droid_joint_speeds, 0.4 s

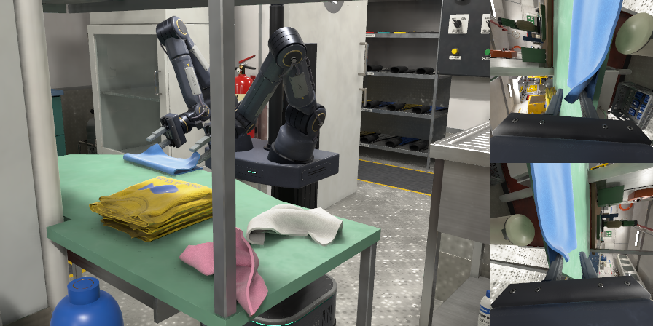R joints -12 34 7 145 -154 72 65, 458 -134 901, 94 -1 -34, 34 -1 94, 32. L joints 1 43 30 139 -147 80 50, 471 91 902, 94 -1 -34, -34 1 -94, 32. Torso joints 435. Base. Camera 1480 1181 1267, -72 -64 -26, -66 75 0

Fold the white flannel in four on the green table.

[-0.10, 0.03, 0.08, 0.27, 0.13, 0.29, 0.11, 0.71, -0.10, 0.08, 0.02, 0.26, 0.08, 0.31, 0.17, 0.71, 0.000, 0.000, 0.000, 0.000]
